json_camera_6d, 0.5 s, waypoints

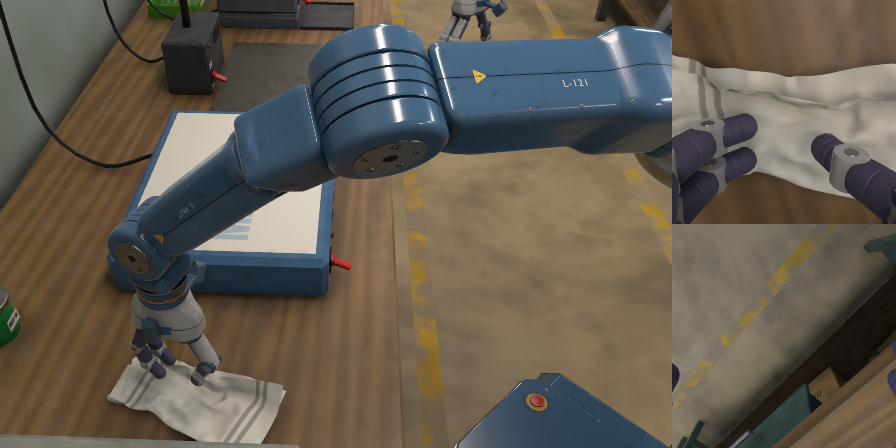R 274 -365 1368, -1 76 65, -73 44 -52, 126, tips 0 -75 146, 12 74 147, -12 74 147. L -206 192 851, -3 76 65, 93 27 -27, 33, tips 0 26 145, 12 -24 146, -12 -25 146. Camera 1549, 1 -76 -65
{"right": {"position": [0.274, -0.365, 1.368], "rotation": [0.681, 0.476, -0.557, -0.732, 0.437, -0.522], "gripper": 0.126, "thumb": [0.000, -0.075, 0.146], "index": [0.012, 0.074, 0.147], "middle": [-0.012, 0.074, 0.147]}, "left": {"position": [-0.206, 0.192, 0.851], "rotation": [0.375, -0.599, 0.708, 0.926, 0.267, -0.265], "gripper": 0.033, "thumb": [0.000, 0.026, 0.145], "index": [0.012, -0.024, 0.146], "middle": [-0.012, -0.025, 0.146]}}

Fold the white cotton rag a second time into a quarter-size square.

{"right": {"position": [0.274, -0.365, 1.368], "rotation": [0.681, 0.477, -0.555, -0.732, 0.437, -0.522], "gripper": 0.126, "thumb": [0.000, -0.075, 0.146], "index": [0.012, 0.074, 0.147], "middle": [-0.012, 0.074, 0.147]}, "left": {"position": [-0.196, 0.207, 0.845], "rotation": [0.367, -0.602, 0.710, 0.930, 0.261, -0.259], "gripper": 0.033, "thumb": [0.000, 0.025, 0.145], "index": [0.012, -0.025, 0.146], "middle": [-0.012, -0.025, 0.146]}}
